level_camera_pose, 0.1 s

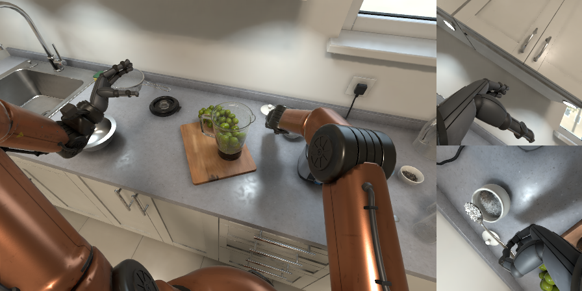R 217 550 651, 12 7 99, -7 100 -7, 0, tips 16 32 90, 16 41 91, 5 38 53, -8 36 47. L -224 309 496, 94 -13 31, 34 34 -88, 81, tips 13 10 103, 18 -89 104, 3 -89 105, -11 -90 102. Camera 660, 0 76 66, 100 0 0
R554638413512507599493600493000t500500500i500500500m500500500r500500500 L444577374594487531534534412081t500500500i500500500m500500500r500500500

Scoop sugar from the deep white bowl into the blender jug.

R554635412511507599498600493000t502514492i503487489
